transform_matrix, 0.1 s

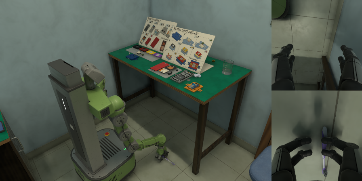R 436 -287 7, 0 -4 -100, 100 -5 1, 22, tips 18 -20 131, 18 19 130, -18 20 130, -18 -20 130. L 352 429 357, 0 0 -100, 1 100 0, 126, tips 18 74 147, 18 -74 147, -18 -74 147, -18 74 147. Base. Camera -503 -1120 1585, 54 65 -54, 73 -68 -8
right matrix: 0.049 0.999 0.005 0.436 0.998 -0.049 -0.036 -0.287 -0.036 0.006 -0.999 0.007; gripper: 0.022; thumb: 0.018 -0.020 0.131; index: 0.018 0.019 0.130; middle: -0.018 0.020 0.130; ring: -0.018 -0.020 0.130
left matrix: -1.000 0.007 0.003 0.352 0.007 1.000 -0.003 0.429 -0.003 -0.003 -1.000 0.357; gripper: 0.126; thumb: 0.018 0.074 0.147; index: 0.018 -0.074 0.147; middle: -0.018 -0.074 0.147; ring: -0.018 0.074 0.147
base: 0.000 0.000 0.000

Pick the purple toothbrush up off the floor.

right matrix: 0.049 0.999 0.002 0.440 0.998 -0.049 -0.036 -0.287 -0.036 0.003 -0.999 0.006; gripper: 0.025; index: 0.018 0.021 0.132
left matrix: -1.000 0.007 0.002 0.352 0.007 1.000 -0.002 0.428 -0.002 -0.002 -1.000 0.357
